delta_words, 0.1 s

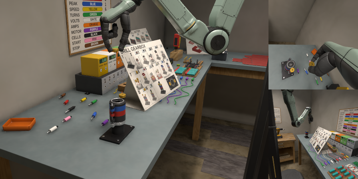R -65 135 824, 1 100 1, -94 1 -33, 8, tips 19 38 149, 21 76 150, 9 53 80, -13 50 71. Base. Camera 443, 0 34 94, 100 -1 0

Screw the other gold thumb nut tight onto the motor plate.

R left 5 near 45 ccw 1 close 8t500505499i501495499m500500500r500500500 B500500500
